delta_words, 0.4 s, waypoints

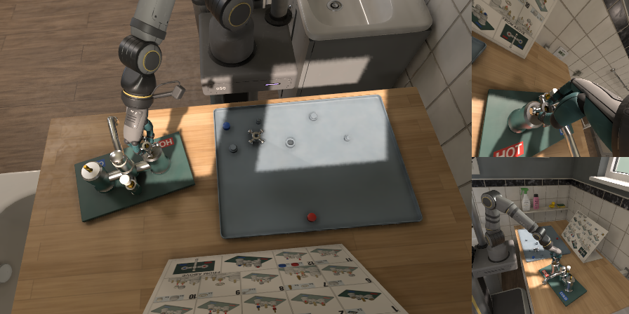R -232 628 319, 0 100 0, -43 0 -90, 9, tips 14 25 104, 13 55 105, 5 38 53. Base. Camera 1600, -3 91 41, 100 3 0

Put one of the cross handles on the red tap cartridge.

R down 11 close 9t500515496i503485495m500500500 B500500500
